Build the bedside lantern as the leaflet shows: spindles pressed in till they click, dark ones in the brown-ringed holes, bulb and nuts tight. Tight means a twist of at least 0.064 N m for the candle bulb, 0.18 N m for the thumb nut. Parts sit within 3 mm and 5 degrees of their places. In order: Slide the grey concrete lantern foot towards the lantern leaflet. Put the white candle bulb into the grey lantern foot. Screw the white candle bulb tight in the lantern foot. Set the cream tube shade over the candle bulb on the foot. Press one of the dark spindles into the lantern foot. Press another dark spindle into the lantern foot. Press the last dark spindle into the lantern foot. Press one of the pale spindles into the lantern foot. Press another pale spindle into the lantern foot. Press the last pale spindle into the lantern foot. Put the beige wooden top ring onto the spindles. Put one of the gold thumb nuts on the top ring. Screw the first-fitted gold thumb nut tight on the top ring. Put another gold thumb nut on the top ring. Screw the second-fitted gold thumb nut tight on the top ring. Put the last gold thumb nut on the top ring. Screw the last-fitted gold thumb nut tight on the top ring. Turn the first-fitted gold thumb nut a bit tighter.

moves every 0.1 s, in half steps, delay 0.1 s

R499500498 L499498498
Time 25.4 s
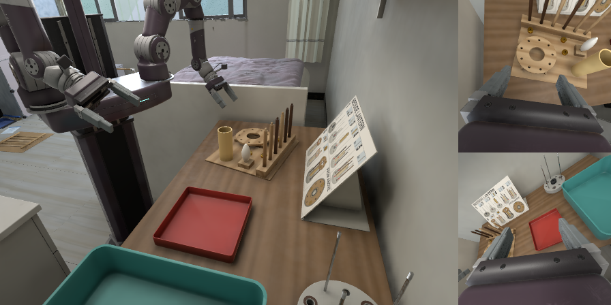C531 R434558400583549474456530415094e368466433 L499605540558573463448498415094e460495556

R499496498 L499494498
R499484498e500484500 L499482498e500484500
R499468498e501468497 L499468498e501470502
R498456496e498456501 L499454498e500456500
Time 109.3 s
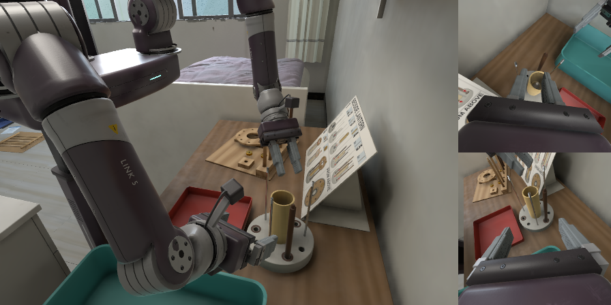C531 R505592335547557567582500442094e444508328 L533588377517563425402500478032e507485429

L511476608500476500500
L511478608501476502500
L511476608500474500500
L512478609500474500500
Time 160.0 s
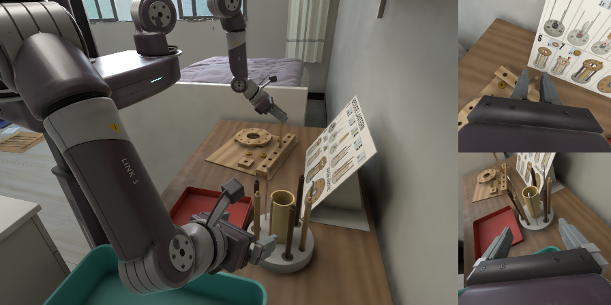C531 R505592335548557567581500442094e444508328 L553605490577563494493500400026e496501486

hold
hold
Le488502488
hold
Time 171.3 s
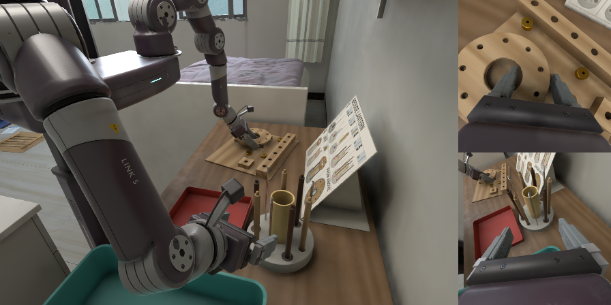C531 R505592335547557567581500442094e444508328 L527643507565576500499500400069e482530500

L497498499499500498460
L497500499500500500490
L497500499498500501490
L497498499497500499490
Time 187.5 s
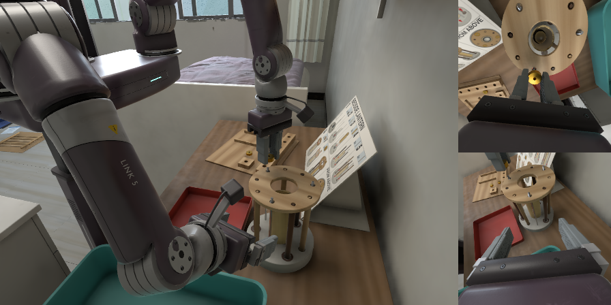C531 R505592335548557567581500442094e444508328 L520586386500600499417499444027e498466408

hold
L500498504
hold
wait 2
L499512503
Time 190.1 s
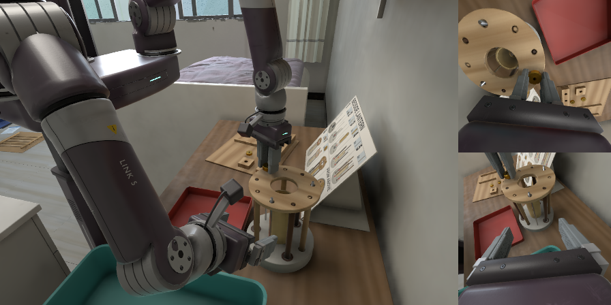C531 R505592335548557567581500442094e444508328 L521593386500600500451500587027e500472406

L500504500500614500500
L500504500500612500500
L500504500500612500500
L500504500500612500500
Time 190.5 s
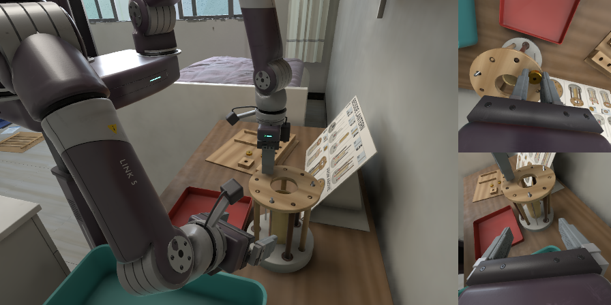C531 R505592335548557567581500442094e444508328 L521593386499600500531500595027e500472406

L500504500500612500500
L500504500500614500500
L500504500500614500500
L500504500500612500500
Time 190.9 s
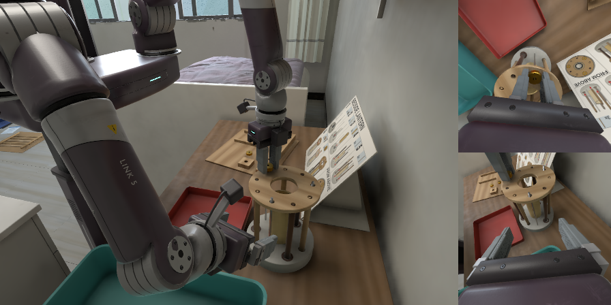C531 R505592335548557567581500442094e444508328 L520593386499600500591500541027e500473406

L498504501499612498500
L498504501499612498500
L498504501500612500500
L498504501500614500500
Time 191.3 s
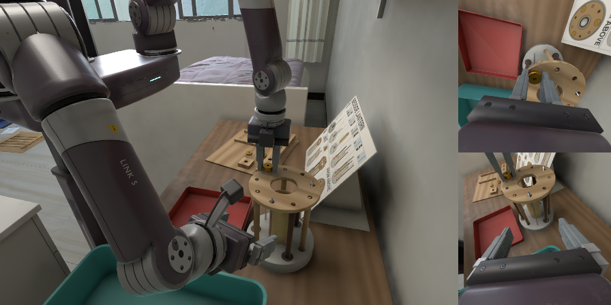C531 R505592335548557567581500442094e444508328 L520593386500600500592500461027e500472406

L498504501500614500500
L498504501500614500500
L498504501500612500500
L498504501500612500500
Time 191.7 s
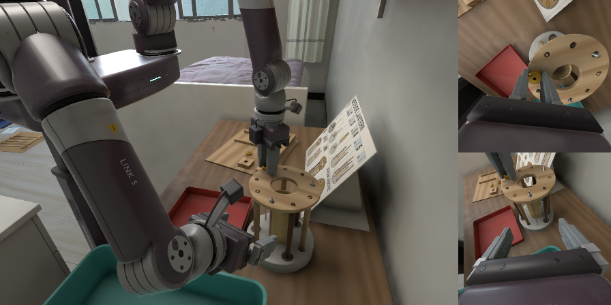C531 R505592335548557567581500442094e444508328 L520593386500600501533501406027e499473406

L499504503500612500500
L499504503500606500500
L499504503500572500500
L498504501500526500511
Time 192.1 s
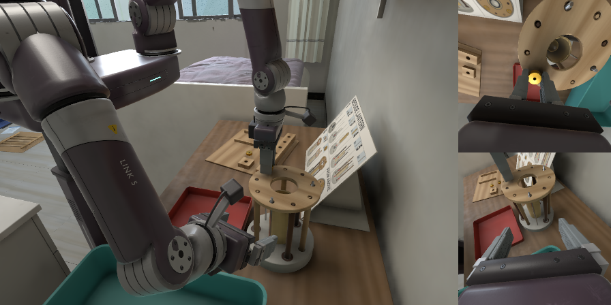C531 R505592335548557567581500442094e444508328 L520593386500600500459500409027e499472406

L498504501500466500500
L501504502500416500500
L499498503500394500500
L497496504500390500500
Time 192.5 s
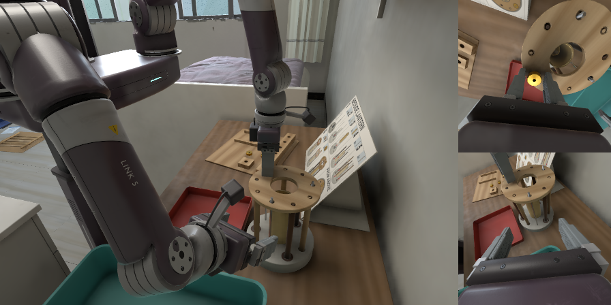C531 R505592335548557567581500442094e444508328 L521594386500600501492501400038e500473406

L496498502499388498500
L498498501499388498500
L501498502500388500500
L501498502500388500500
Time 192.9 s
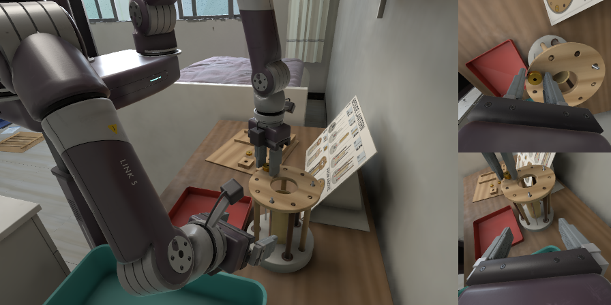C531 R505592335548557567581500442094e444508328 L520594386500600500568500426038e499473406

L499500503500388500500
L498498501500390500500
L498498501500390500500
L498498501500388500500
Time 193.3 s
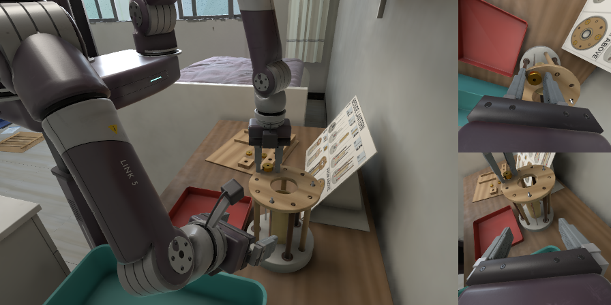C531 R505592335548557567581500442094e444508328 L520594386500600501600500500038e499473406

L499498503500388500500
L499498503498390501500
L499498503498390501500
L499498503500388500500
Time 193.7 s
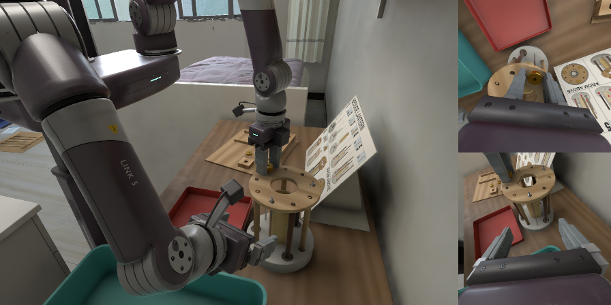C531 R505592335548557567581500442094e444508328 L520594386499600500568500573038e499473406

L499498503500388500500
L498498501500390500500
L498498501500390500500
L498498501500388500500
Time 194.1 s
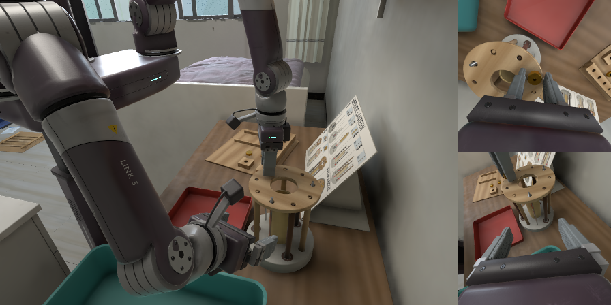C531 R505592335548557567581500442094e444508328 L520594386499600500492499600038e499473406

L501498502500388500500
L501498502499388498500
L499498503499390498500
L496498502500390500500
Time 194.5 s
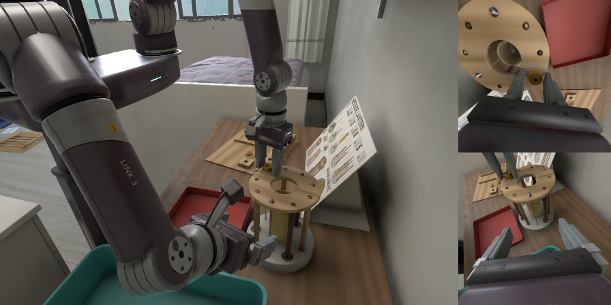C531 R505592335548557567581500442094e444508328 L521594386500600500421500561038e499473406

L498498501500388500500
L499498503500388500500
L499498503500390500500
L499498503500396500462
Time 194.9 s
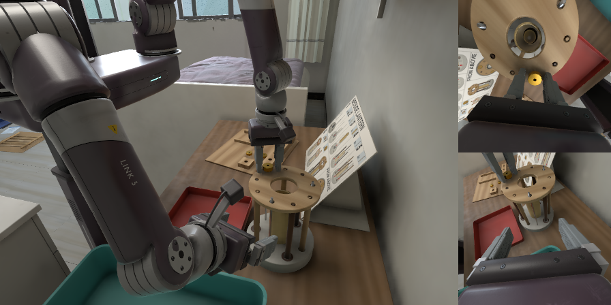C531 R505592335548557567581500442094e444508328 L521593386499600500401499483038e499473407

L498500501499430498500
L499500503499468498500
hold
hold
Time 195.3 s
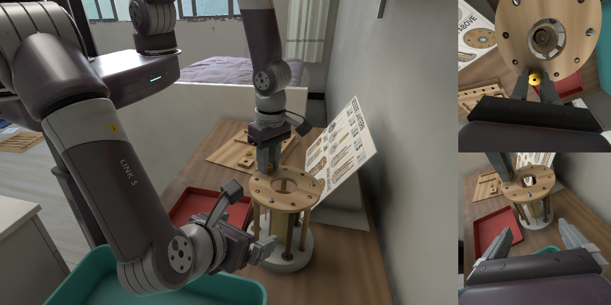C531 R505592335548557567581500442094e444508328 L521593386500600500418500443026e499473407

L498500501500500500500
hold
hold
hold
L499500503500546500500
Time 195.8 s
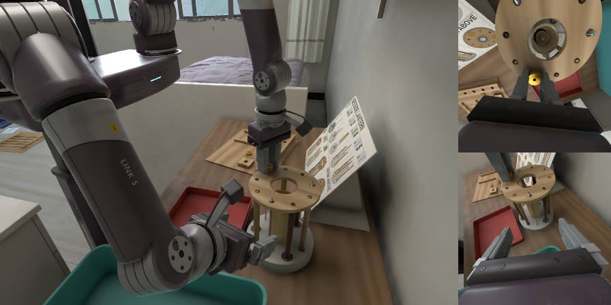C531 R505592335548557567581500442094e444508328 L521593386500600500418500443026e499473407

L499500503500592500500
L499500503500610500500
L499500503500612500500
L499500503500612500500
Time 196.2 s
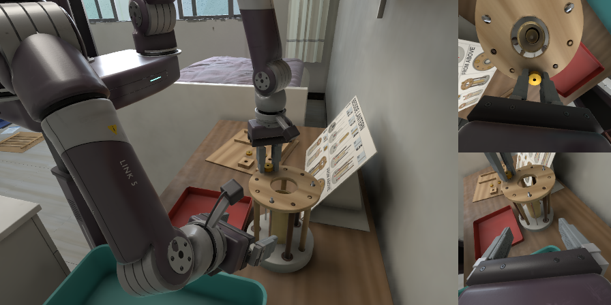C531 R505592335548557567581500442094e444508328 L520593386500600500400500493026e499473407

L499500503500612500500
L501500502500612500500
L501500502500612500500
L501500502500612500500
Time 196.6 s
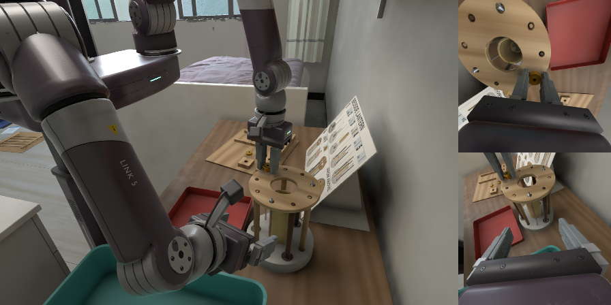C531 R505592335548557567581500442094e444508328 L520593386499600500427499569026e499473407

L501500502500610500500
L501500502500610500500
L501500502500612500500
L500500500500612500500
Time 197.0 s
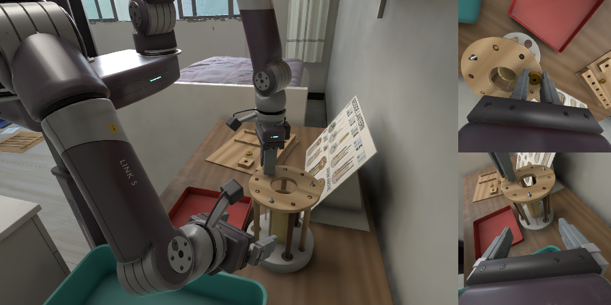C531 R505592335548557567581500442094e444508328 L520593386499600500501500600026e499473407

L500500500500612500500
L502500499500612500500
L502500499500612500500
L500500500500610500500
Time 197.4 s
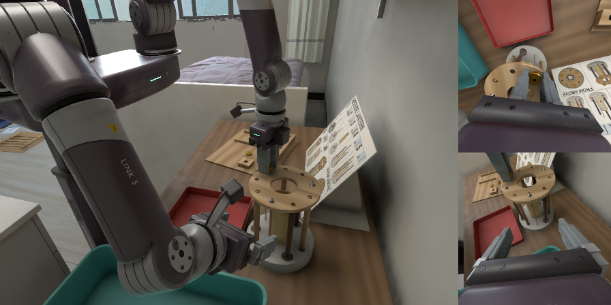C531 R505592335548557567581500442094e444508328 L520593386499600501575500566026e499473407

L500500500500610500500
L500500500500612500500
L499500498500612500500
L499500498498612501500
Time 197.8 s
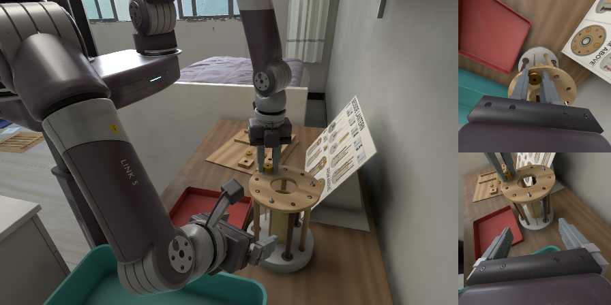C531 R505592335548557567581500442094e444508328 L520594386500600501600500490026e498473407

L499500498498612501500
L499500498500612500500
L499500498500612500500
L497500499500612500500
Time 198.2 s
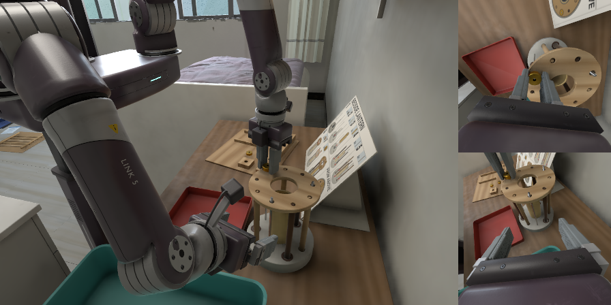C531 R505592335548557567581500442094e444508328 L521594386500600501560501420026e498474407

L497500499500610500500
L498500501500612500500
L498500501500606500500
L498500501500570500500
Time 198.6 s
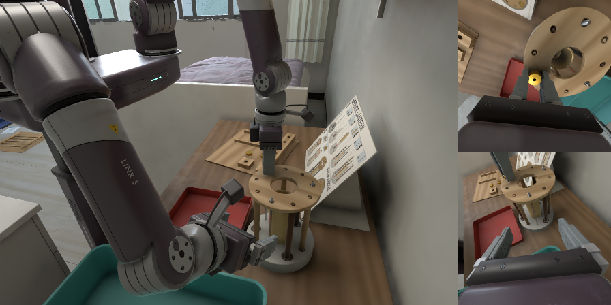C531 R505592335548557567581500442094e444508328 L521594386500600500482500402026e498474407

L498500501500524500512
L498500501500464500500
L498498501500414500500
L499496503500392500500
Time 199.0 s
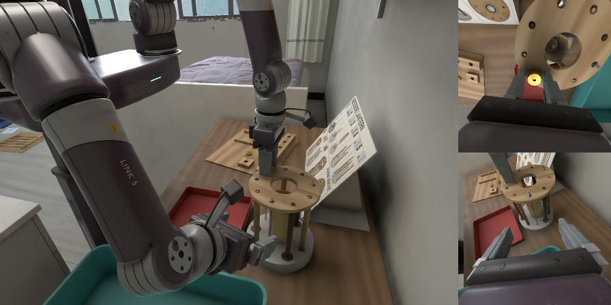C531 R505592335548557567581500442094e444508328 L521594386500600500463500407038e498474407

L499498503500388500500
L499498503500388500500
L498498501500390500500
L498498501499390498500
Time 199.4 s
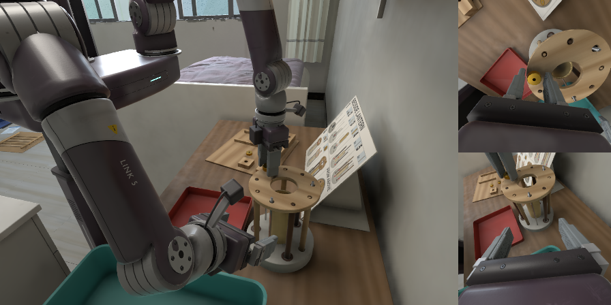C531 R505592335548557567581500442094e444508328 L520594386500600500542501409038e498474407

L499500503500388500500
L499500503500388500500
L499498503500388500500
L498498501500390500500
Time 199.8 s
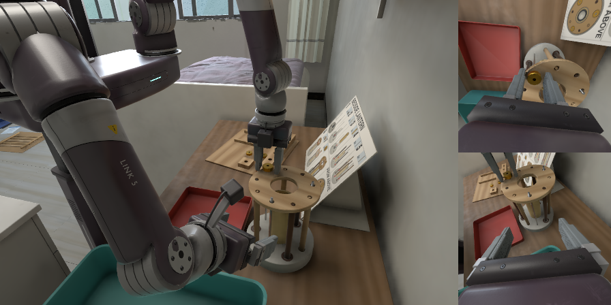C531 R505592335548557567581500442094e444508328 L520594386500600500595500470038e498474407

L498498501500390500500
L498498501500388500500
L499498503500388500500
L499498503500390500500
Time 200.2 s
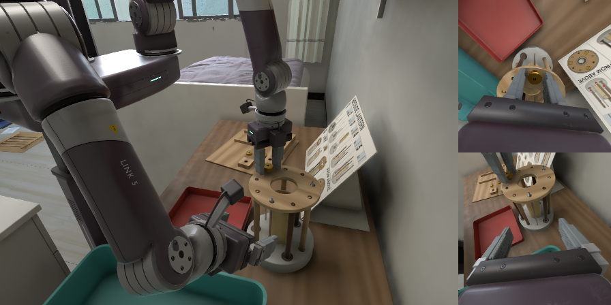C531 R505592335548557567581500442094e444508328 L521594386500600501587500550038e498474407

L499498503500390500500
L499500503500388500500
L499500503500388500500
L496498502500390500500
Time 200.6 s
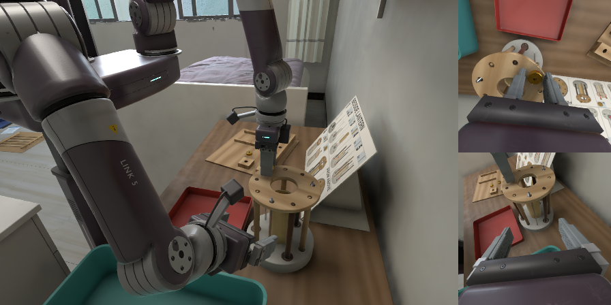C531 R505592335548557567581500442094e444508328 L521594386500600501522499597038e498474407

L498498501499390498500
L498498501499388498500
L499498503498388501500
L499498503498388501500
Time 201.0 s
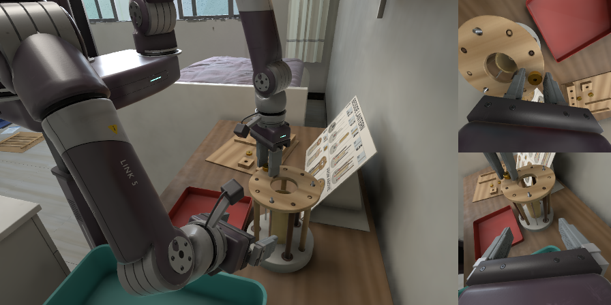C531 R505592335548557567581500442094e444508328 L520594386500600501444499583038e498474407

L499498503500390500500
L498498501500390500500
L498498501499388498500
L499498503499388498500
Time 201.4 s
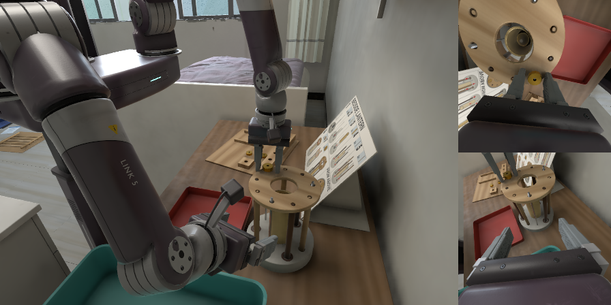C531 R505592335548557567581500442094e444508328 L520594386499600500401499514038e498474408

L499498503500396500462
L499498503500430500500
L498500501500468500500
hold
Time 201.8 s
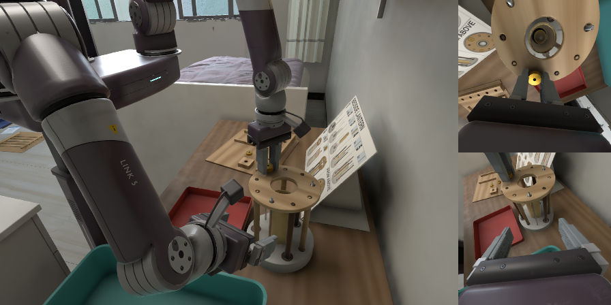C531 R505592335548557567581500442094e444508328 L520594386500600500415500447027e498474408

hold
hold
hold
hold
L498500501500546500500
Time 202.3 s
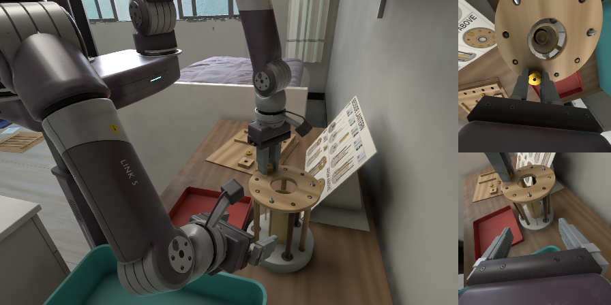C531 R505592335548557567581500442094e444508328 L520594386500600500418500443027e498474408

L498500501500592500500
L498500501500610500500
L498500501500612500500
L499500503500612500500
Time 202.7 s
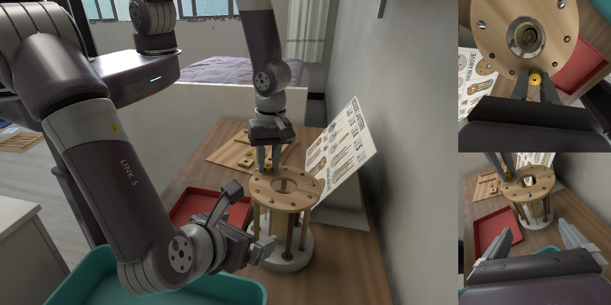C531 R505592335548557567581500442094e444508328 L520594386500600500400500503027e498474408

L501500502500612500500
L501500502500612500500
L501500502500612500500
L501500502500612500500
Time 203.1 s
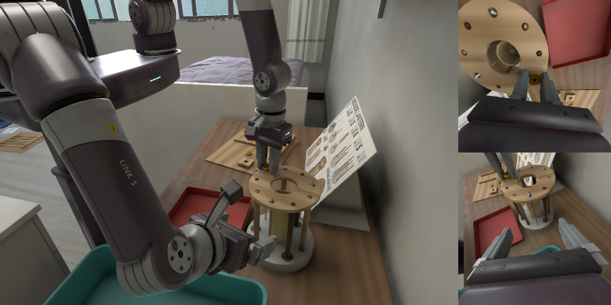C531 R505592335548557567581500442094e444508328 L520594386499600500435500576027e498474408

L500500500500612500500
L500500500500612500500
L500500500500612500500
L500500500500610500500
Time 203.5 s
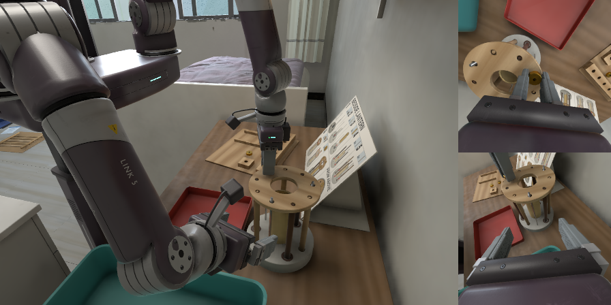C531 R505592335548557567581500442094e444508328 L520594386499600500512500599027e498474408

L500500500500610500500
L500500500500612500500
L500500500500612500500
L500500500500612500500
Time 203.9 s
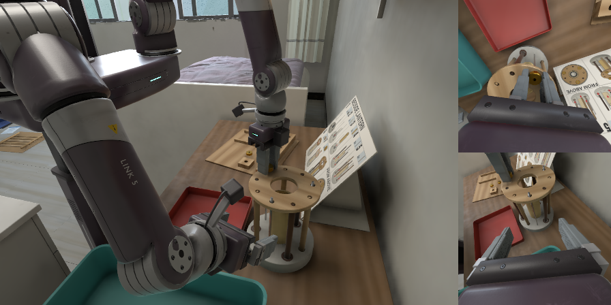C531 R505592335548557567581500442094e444508328 L520594386500600501581500559027e498474408

L500500500500612500500
L500500500500612500500
L500500500500612500500
L500500500500612500500
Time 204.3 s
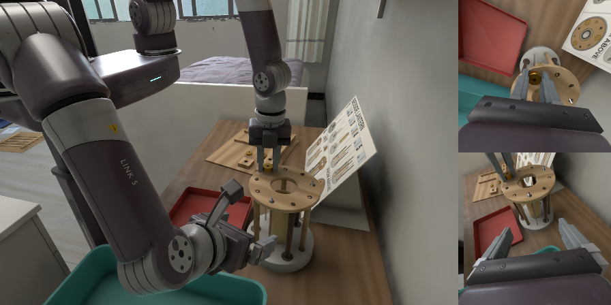C531 R505592335548557567581500442094e444508328 L520594386500600501598500480027e498474408

L500500500500610500500
L500500500500610500500
L500500500500612500500
L500500500500612500500
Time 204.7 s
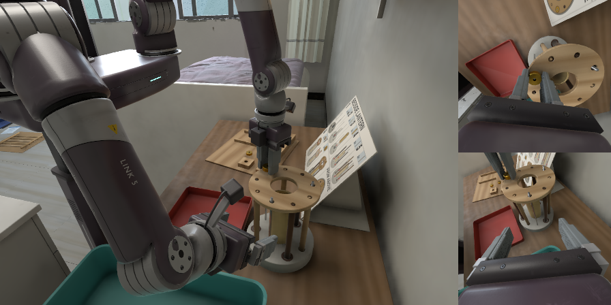C531 R505592335548557567581500442094e444508328 L521594386500600500552500415027e497474408

L498500501500612500500
L498500501500612500500
L498500501500606500500
L498500501500570500500
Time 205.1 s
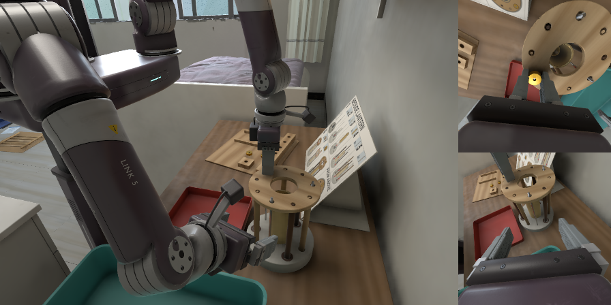C531 R505592335548557567581500442094e444508328 L521594386500600500472500404027e497474408

L498500501500524500512
L498500501500464500500
L498498501500414500500
L499498503500392500500
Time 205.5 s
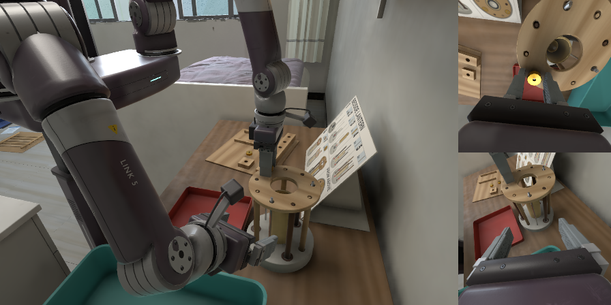C531 R505592335548557567581500442094e444508328 L520594386500600500472500404039e497475408

L499498503500388500500
L499498503500388500500
L498498501500390500500
L498498501500390500500
